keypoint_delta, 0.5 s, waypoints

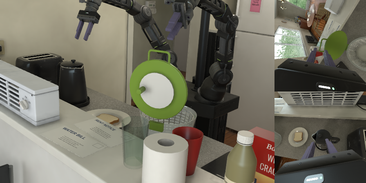R -282 333 1838, -26 84 -48, -89 -2 45, 44. L 132 210 1319, -40 52 -75, 24 85 46, 30. Camera 1591, 1 32 95, 100 -4 0

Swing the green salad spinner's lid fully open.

R499500500501500499501500499 L510487516508529517492478487
